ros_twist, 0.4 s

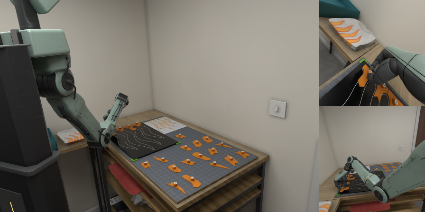R 646 202 45, 0 2 -100, 30 95 2, 2, tips 20 41 148, 21 72 150, 8 53 81, -13 50 72. Base. Camera -531 -688 628, 88 38 -29, 38 -92 -7

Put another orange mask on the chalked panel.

twist: {linear: {x: 0.001, y: -0.007, z: -0.002}, angular: {x: 0.00, y: 0.00, z: -0.02}}
gripper: {position: 0.000}
thumb: {thumb_x: 0.000, thumb_y: 0.000, thumb_z: 0.000}
index: {index_x: 0.000, index_y: 0.000, index_z: 0.000}
middle: {middle_x: 0.000, middle_y: 0.000, middle_z: 0.000}
ring: {ring_x: 0.000, ring_y: 0.000, ring_z: 0.000}
cmd_vel: {linear: {x: 0.000, y: 0.000}, angular: {z: 0.000}}
